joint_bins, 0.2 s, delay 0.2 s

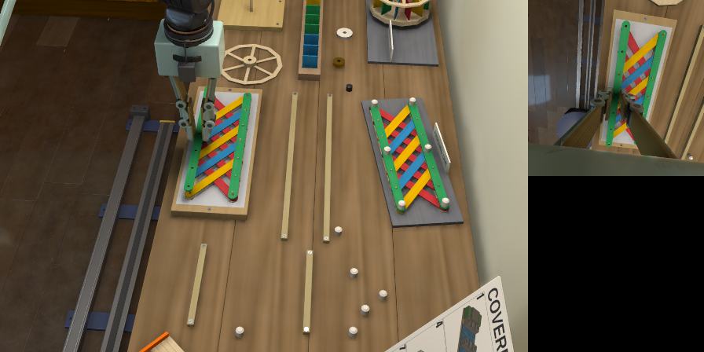R joints -67 43 105 0 32 -23, 326 700 66, 0 0 -100, 100 0 0, 17. Torso joints 154. Camera 554 -377 1079, -6 68 -73, 100 8 0

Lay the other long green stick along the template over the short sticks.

128 129 128 128 127 128 23 128
